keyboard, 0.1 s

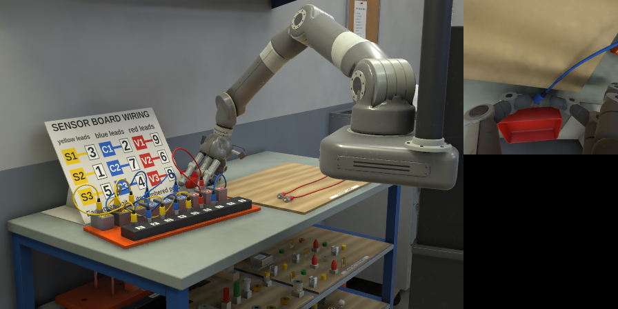R -76 494 1931, -26 96 5, -46 -8 -89, 30, tips 0 -28 158, 30 123 159, 0 25 160, -30 125 157. Base. Camera 506, 0 20 98, 100 -1 0

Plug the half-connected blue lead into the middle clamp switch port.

> f3 x1
